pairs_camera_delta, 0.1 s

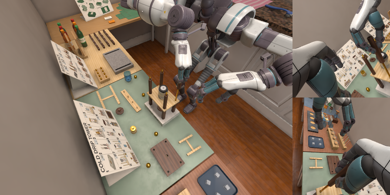R 167 -97 666, 6 60 80, -7 80 -60, 9, tips 21 41 153, 34 71 155, 9 70 154. L 258 2 558, -31 56 77, 95 17 26, 69, tips 21 -13 153, 29 -102 155, 5 -103 155. Base. Camera 861, -4 -58 -82

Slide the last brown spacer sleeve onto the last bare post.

R: position x=+1 y=+28 z=+37 rotation rx=+0.0 ry=+0.1 rz=+0.0 grip=-9 thumb thumb_x=+0 thumb_y=+12 thumb_z=-3 index index_x=-2 index_y=-8 index_z=-3 middle middle_x=+0 middle_y=-4 middle_z=-2 | L: position x=-1 y=+1 z=+0 rotation rx=+0.0 ry=+0.0 rz=+0.0 grip=+1 thumb thumb_x=+0 thumb_y=+0 thumb_z=+0 index index_x=+0 index_y=+0 index_z=+0 middle middle_x=+0 middle_y=+0 middle_z=+0 | base forward=+0 left=+0 turn_left=+0.0
